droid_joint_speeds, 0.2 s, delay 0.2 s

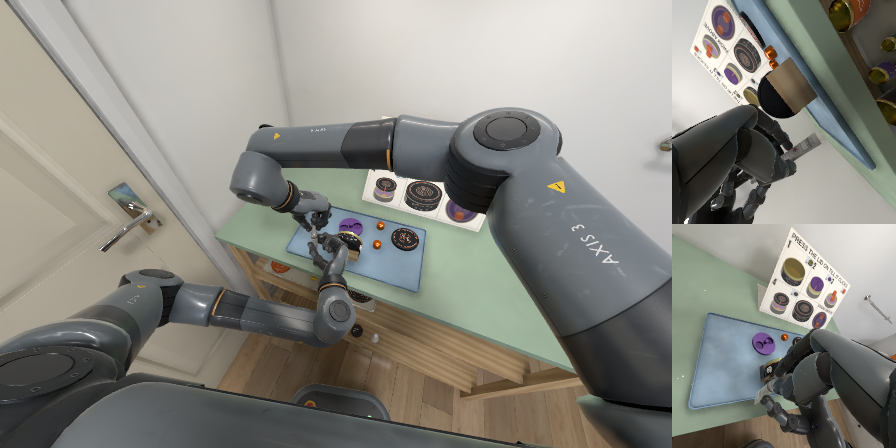R joints 103 10 -89 69 -103 99 -55, 493 123 963, -3 -1 -100, 68 -74 -1, 4, tips 17 36 123, 24 55 124, 6 58 124, -14 43 56. L joints 36 40 -89 112 -45 -99 18, 481 111 903, 66 75 -6, -75 66 7, 14, tips 16 -29 124, 25 -60 125, 6 -60 124, -13 -42 58. Torso joints 649. Base. Camera 127 11 1401, 65 9 -75, 14 -99 0

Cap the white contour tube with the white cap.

[0.00, 0.00, 0.00, 0.00, 0.00, 0.00, 0.00, 1.00, 0.000, 0.000, 0.000, 0.000, 0.000, 0.000, 0.000, 0.000, 0.000, 0.000, 0.000, 0.000, 0.00, 0.00, 0.00, 0.00, 0.00, 0.00, 0.00, 0.99, 0.009, -0.001, -0.001, 0.000, 0.000, 0.000, 0.000, 0.000, 0.000, 0.000, 0.000, 0.000, 0.000, 0.000, 0.000, 0.00]
